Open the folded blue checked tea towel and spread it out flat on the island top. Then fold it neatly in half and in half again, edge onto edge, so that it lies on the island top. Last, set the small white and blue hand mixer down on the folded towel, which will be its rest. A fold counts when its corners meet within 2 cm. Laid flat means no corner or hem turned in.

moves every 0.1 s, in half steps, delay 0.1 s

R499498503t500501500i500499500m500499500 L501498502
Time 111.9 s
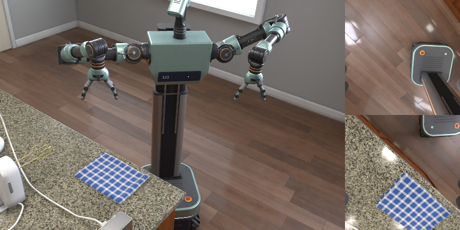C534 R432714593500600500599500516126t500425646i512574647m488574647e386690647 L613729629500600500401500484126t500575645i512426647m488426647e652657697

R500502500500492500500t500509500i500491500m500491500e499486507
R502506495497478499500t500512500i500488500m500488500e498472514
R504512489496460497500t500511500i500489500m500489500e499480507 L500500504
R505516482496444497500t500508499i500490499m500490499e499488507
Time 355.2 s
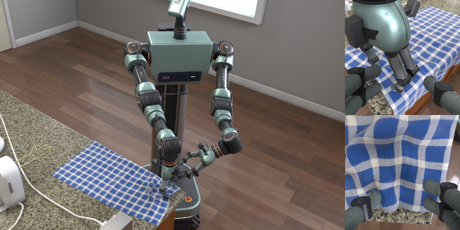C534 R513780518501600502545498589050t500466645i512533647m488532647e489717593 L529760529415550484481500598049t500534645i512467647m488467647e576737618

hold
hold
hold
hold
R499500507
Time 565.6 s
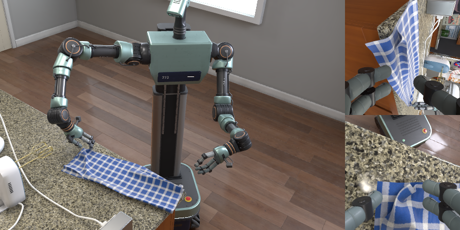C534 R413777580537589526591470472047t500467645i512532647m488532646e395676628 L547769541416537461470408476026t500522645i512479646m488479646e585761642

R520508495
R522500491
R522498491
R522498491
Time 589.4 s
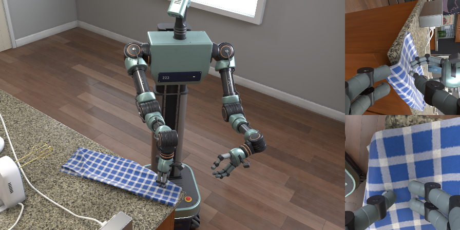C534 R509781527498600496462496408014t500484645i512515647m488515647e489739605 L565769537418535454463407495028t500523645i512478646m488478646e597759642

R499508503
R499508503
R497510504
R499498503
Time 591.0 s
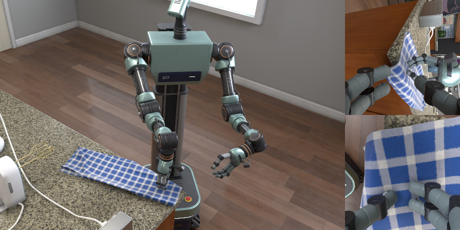C534 R509783527499600496462496408012t500485645i512515647m488515647e489739605 L566769537418535454463407496028t500523645i512478646m488478646e597759642

R487506482
R482506477497502499500t500498501
R481506476497502499500
R482506477497504499500
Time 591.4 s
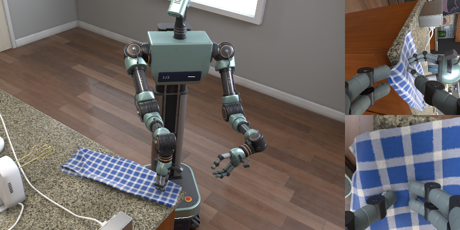C534 R508782524499600495461495408014t500484645i512515647m488515647e487737603 L566769537418535454463407496028t500523645i512478646m488478646e597759642

R481506478497504499500
R481506478496502497500
R481506478496502497500
R481506478496504497500
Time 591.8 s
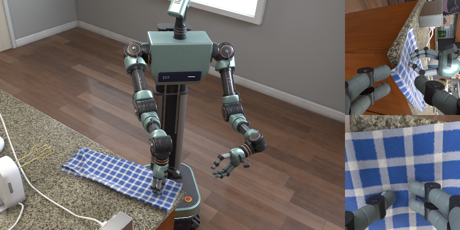C534 R505782519501600493459494409014t500483646i512515647m488515647e484734599 L566769537418535454463407496028t500523645i512478646m488478646e597759642

R481506478494504496500
R481506480494502496500t500500501
R481506480494502496500
R479506479494502496500
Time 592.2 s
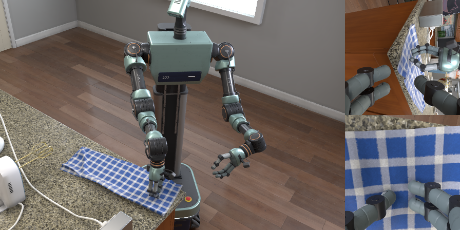C534 R502782514504599490457493410014t500483646i512515647m488515647e482731597 L566769537418535454463407496028t500523645i512478646m488478646e597759642

R479506479494504496500
R479506479494504496500
R482506482496502495500t500499500
R488506490496502497500
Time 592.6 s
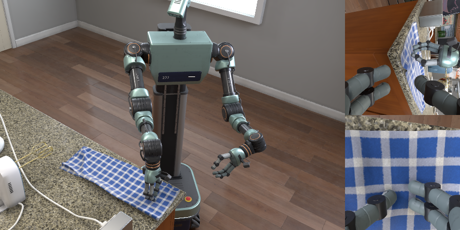C534 R498782509507599486454491411013t500484646i512515647m488515647e479728595 L566769537418535454463407496028t500523645i512478646m488478646e597759642

hold
hold
R499496503500500500500
R497486504
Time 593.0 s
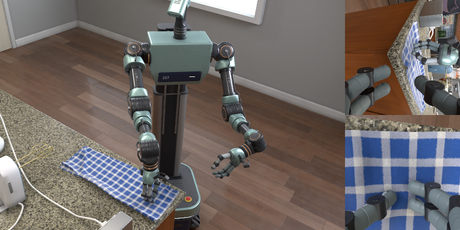C534 R497782507508599485453490412013t500484645i512515647m488515647e478728595 L565769537418535454463407496028t500523645i512478646m488478646e597759642

R497476504498500501500
R500462509496500497500
R505456515496500495500
R508454521493500495500
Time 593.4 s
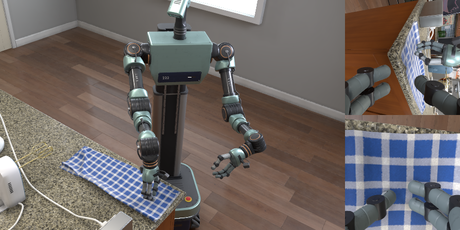C534 R497778508509598484453490412014t500484646i512515647m488515647e477729595 L565769537418535454463407495028t500523645i512478646m488478646e597759642

R510458522492500493500
R510460522492500493500
R510466520492500493500
R506480513
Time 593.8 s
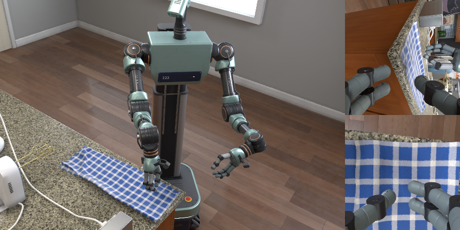C534 R499769511513597479453487413014t500483646i512515647m488515647e477736599 L565769537418535454463407495028t500523645i512478646m488478646e597759642

hold
hold
hold
R499498503
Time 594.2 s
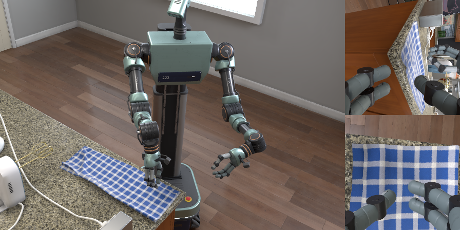C534 R500767513515596477453486413014t500483646i512515647m488515647e478738600 L565769537418535454463407495028t500523645i512478646m488478646e597759642

L498498501
L494502487499494503500
L490506469501488506500
L485508456503484510500
L482510449501480511500
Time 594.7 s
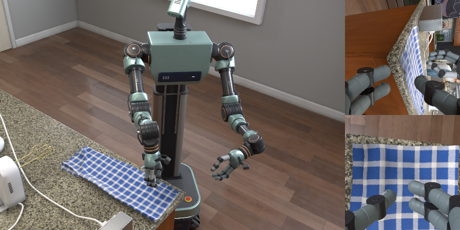C534 R500767513515596477453486413014t500483646i512515647m488515647e478738600 L564770534419533451466406494028t500523645i512478646m488478646e596759640

L481512447501478511500
L482512449501480511500
L484510454501482511500
L485508460500484509500
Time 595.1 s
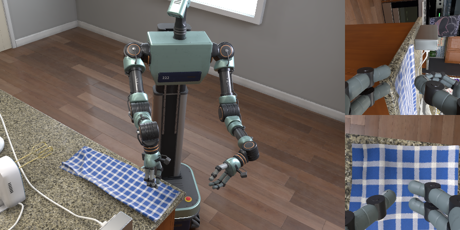C534 R500767513515596477453486413014t500483646i512515647m488515647e478738600 L561773522425527440475404488028t500523645i512478646m488478646e591756636

L492504479500490504500
L497500495
hold
hold
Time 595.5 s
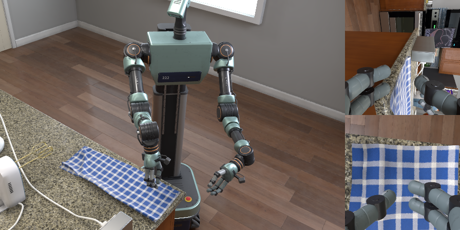C534 R500767513515596477453486413014t500483646i512515647m488515647e478738600 L559774516428524435480403486028t500523645i512478646m488478646e589754633

R519504506506504504500t500496500i500504500m500504500
R538512510513510509500t500492500i500508500m500508500
R556518515520514513500t500493500
R562522517521516512500
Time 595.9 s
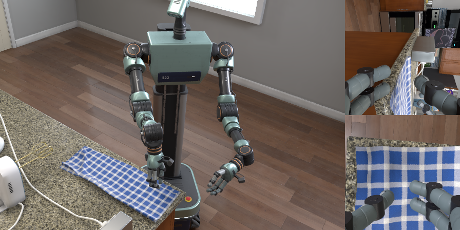C534 R504768514511598481450489414021t500480646i512518647m488518647e481735599 L559774516428524434480403486028t500523645i512478646m488478646e589754633

R560528518519514511500
R549534518513510509500 L499496503
R535534516
R520530515
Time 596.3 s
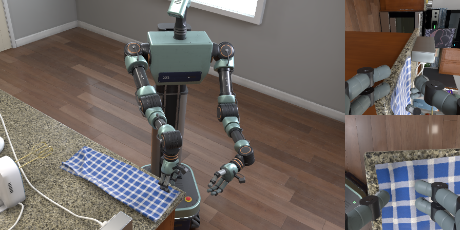C534 R516775517502600495442497418030t500476646i512523647m488523647e490723596 L559774516428524434480403486028t500523645i512478646m488478646e589754633

R510518511500500500500
hold
hold
R497498504
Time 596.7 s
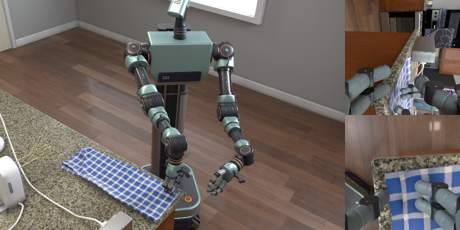C534 R519779518501600495442497419030t500476646i512523647m488523647e492723597 L559774516428524434480403486028t500523645i512478646m488478646e589754633

R496500502
R493504499496500497500
R491508495494500496500
R492508497494500496500
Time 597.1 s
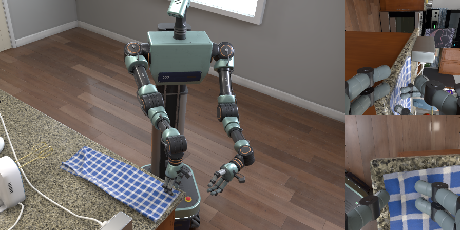C534 R519780518502600494442496419030t500476646i512523647m488523647e491723597 L559774516428524434480403486028t500523645i512478646m488478646e589754633

hold
hold
hold
hold
hold
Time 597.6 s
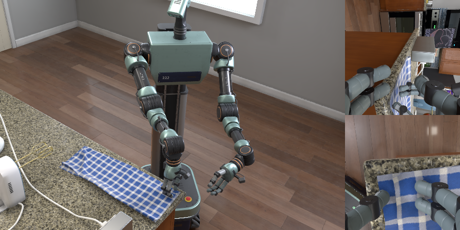C534 R518781517503600492442495419030t500476646i512523647m488523647e491726598 L559774516428524434480403486028t500523645i512478646m488478646e589754633

R501498506
hold
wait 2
R497500504
R497504504
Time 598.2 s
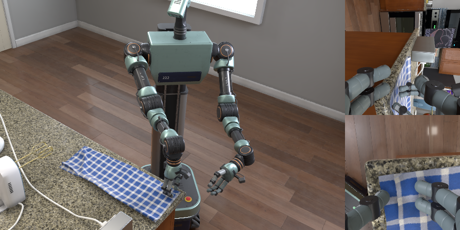C534 R518781517503600492442495419030t500476646i512523647m488523647e491726598 L559774516428524434480403486028t500523645i512478646m488478646e589754633

R497508504
R499510503
R499510503
R497496504
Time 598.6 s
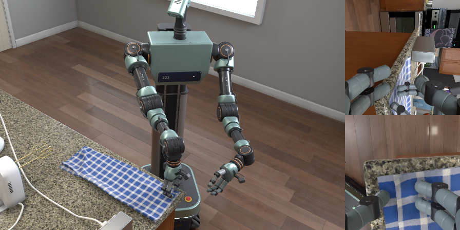C534 R518783517503600492442495419030t500476645i512523647m488523647e491726598 L559774516428524434480403487028t500523645i512478646m488478646e589754633

R497496504
hold
hold
hold
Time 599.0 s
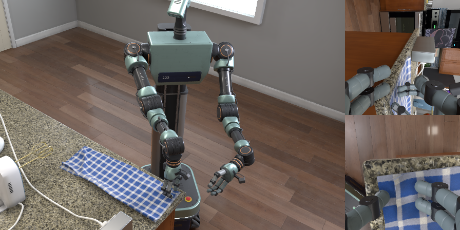C534 R518783517503600492442495419030t500476646i512523647m488523647e491726598 L559774515428524434480403486028t500523645i512478646m488478646e589754633

R500498504
R500500504
R499504503
R499508503
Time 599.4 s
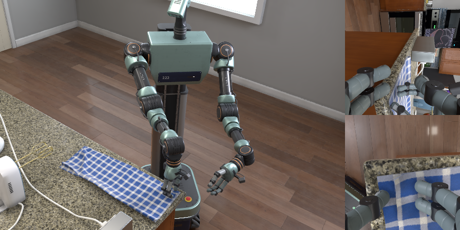C534 R518783517503600492442495419030t500476646i512523647m488523647e491726598 L559774516428524434480403486028t500523645i512478646m488478646e589754633

hold
hold
hold
R499508503t500504500i500495500m500495500
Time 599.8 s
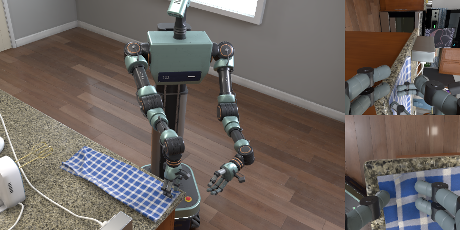C534 R518783517503600492442495419029t500476645i512523647m488523647e491726597 L559774516428524434480403487028t500523645i512478646m488478646e589754633

R500508504
R502506508i500495500m500495500
R502506508t500504500i500496500m500495500
R502506508t500504500
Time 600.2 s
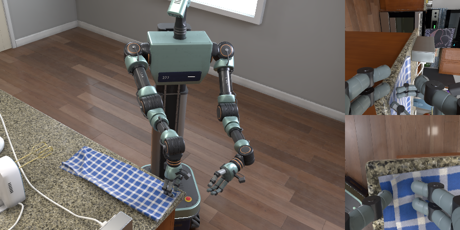C534 R519783518503600492442495419021t500480645i512518647m488519646e491726598 L559774516428524434480403486028t500523645i512478646m488478646e589754633

R501506511t500503499i500497499m500498499
Rt500507498i500494498m500495498
R499506507t500510496i500491497m500492497
R498504505
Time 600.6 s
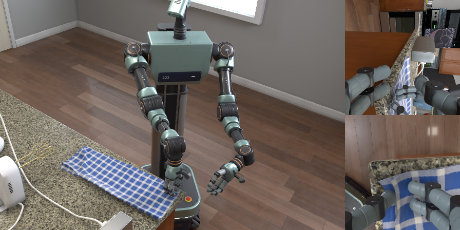C534 R520783518503600491442495419013t500484644i512514646m488515645e491728599 L559774516428524434480403486028t500523645i512478646m488478646e589754633

Rt500506498m500494499
Rt500502500
Rt500499501i500500501m500498501
Rt500498502i500501501m500500501
Rt500497502i500502502m500501502
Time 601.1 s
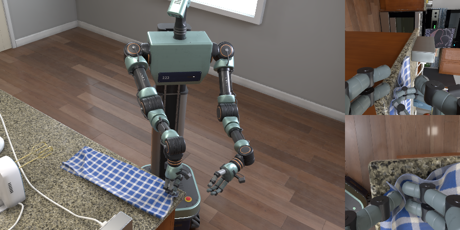C534 R519783518503600491442495419002t500490642i512508644m488510644e492728599 L559774516428524434480403486028t500523645i512478646m488478646e589754633

hold
Rt500498501m500501501
hold
Rt500498501
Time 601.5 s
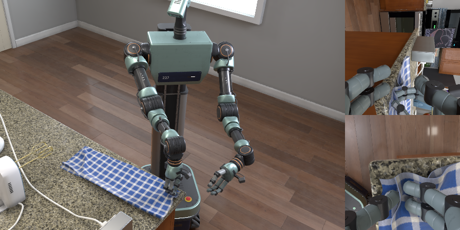C534 R520783518503600491442495419005t500488644i512509646m488510645e492728599 L559774516428524434480403486028t500523645i512478646m488478646e589754633

R499496503i500502501m500502501
R498492505502500495500
R499490507500498491500
R498488510500498491500
R502486513501500493500t500497501i500505501m500504501
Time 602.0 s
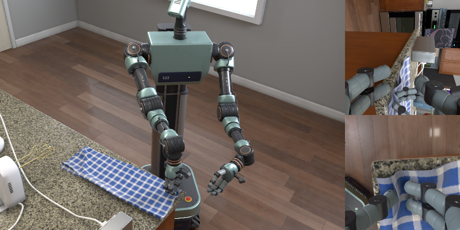C534 R520782519506599492442497419008t500486645i512511646m488512646e491730600 L559774516428524434480403486028t500523645i512478646m488478646e589754633

R503490512501500493500
R504496509i500504500
Rt500499500
hold
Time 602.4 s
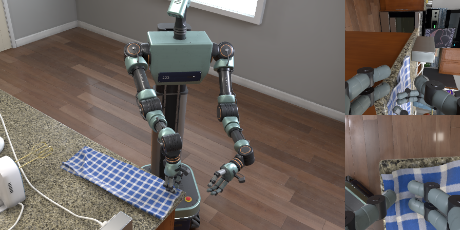C534 R521781521511599493442500418014t500484646i512515647m488515647e490732601 L559774516428524434480403486028t500523645i512478646m488478646e589754633

hold
R501496502500500509500t500494500i500506500m500506500
R504496500497502517500
R504498500497502512500
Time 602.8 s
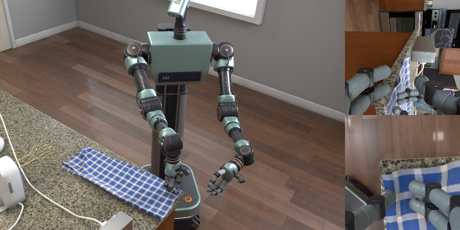C534 R521780520508599493442499418017t500482646i512516647m488516647e491731600 L559774516428524434480403486028t500523645i512478646m488478646e589754633

R501502502
hold
hold
hold
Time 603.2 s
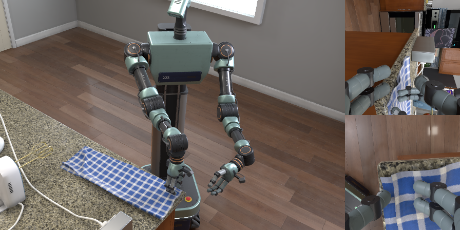C534 R521781520503600492442495419026t500478646i512521647m488521647e493729600 L559774516428524434480403486028t500523645i512478646m488478646e589754633

hold
R500498504
R500504504
R500508504
R498510505
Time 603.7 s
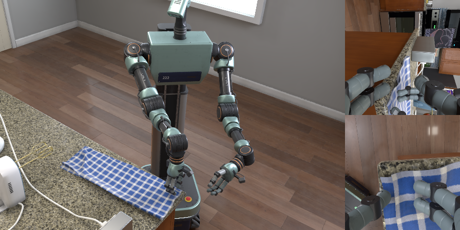C534 R521781520503600492442495419026t500478646i512521647m488521647e493729600 L559774516428524434480403486028t500523645i512478646m488478646e589754633

R497508504
R499498503
hold
hold
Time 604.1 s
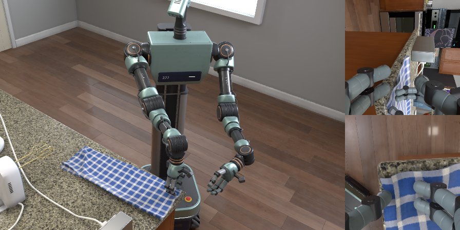C534 R521782520503600492442495419026t500478645i512521647m488521647e493729600 L559774516428524434480403487028t500523645i512478646m488478646e589754633

R497498504
hold
hold
hold
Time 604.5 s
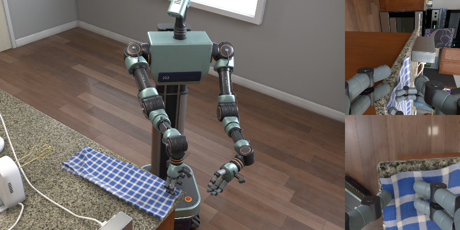C534 R521782520503600492442495419026t500478645i512521647m488521647e493730600 L559774516428524434480403486028t500523645i512478646m488478646e589754633

R499502503
R499504503
R497506504
hold
hold
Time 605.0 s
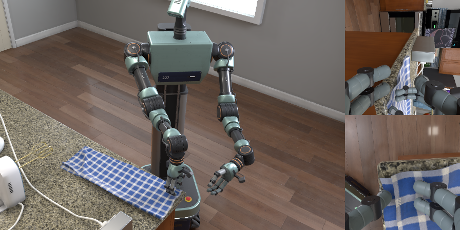C534 R521783520503600492442495419026t500478645i512521647m488521647e493729600 L559774516428524434480403487028t500523645i512478646m488478646e589754633

R497506504t500504501i500495500m500495500
R500506504t500504500
R501506506t500504500i500495500m500495500
R501506506t500504500i500495500m500494500
R501504506t500504501i500495500m500494500
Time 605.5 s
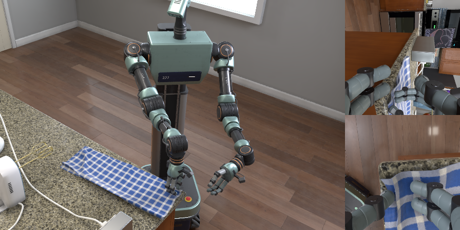C534 R522783520503600492442495419018t500482645i512517647m488518647e493730600 L559774516428524434480403487028t500523645i512478646m488478646e589754633

R499504507t500504501i500495500m500494500
R499506507t500504501i500495500m500494500
Rt500505500i500494500m500494500
Rt500505500i500494500m500493500
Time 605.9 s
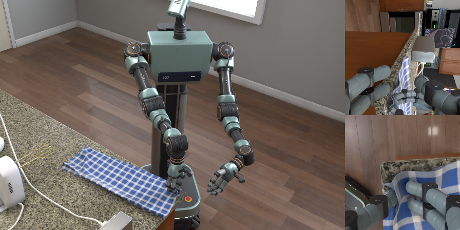C534 R522782521503600491442495419008t500487646i512512647m488513647e493731601 L559774516428524434480403487028t500523645i512478646m488478646e589754633

Rt500506500i500494500m500493500
Rt500506499i500494499m500493499
Rt500502499i500493499m500498499
Rt500504498i500495498m500495498
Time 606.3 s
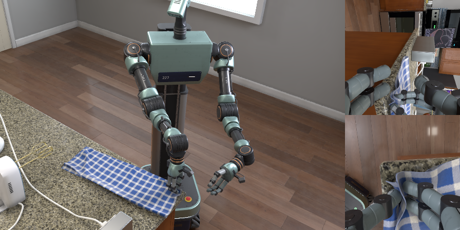C534 R522782521503600491442494419001t500490646i512507648m488508648e493731601 L559774516428524434480403486028t500523645i512478646m488478646e589754633

Rt500509497i500493497m500492497
Rt500513495i500490496m500489496
Rt500514494i500489495m500489495
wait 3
R499500503
R500500504
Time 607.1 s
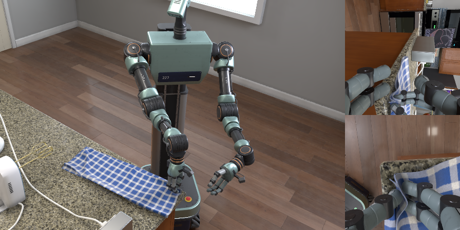C534 R522782521503600491442494419000t500492646i512507647m488506647e493731601 L559774516428524434480403487028t500523645i512478646m488478646e589754633

R500496504
R500488504
R501484506
R501484506
